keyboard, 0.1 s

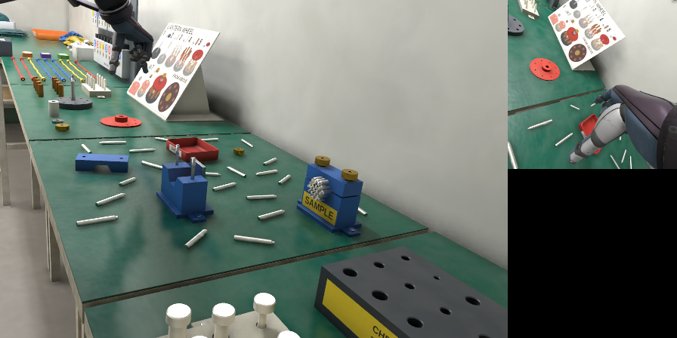R -252 132 959, 1 100 -3, 48 2 88, 61, tips 13 -11 103, 13 89 104, 5 37 62, -9 34 56, -18 32 50. Base. Camera 312, 4 32 95, 99 -11 0

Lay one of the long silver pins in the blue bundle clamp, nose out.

> a6 f2 w3 q1 x1
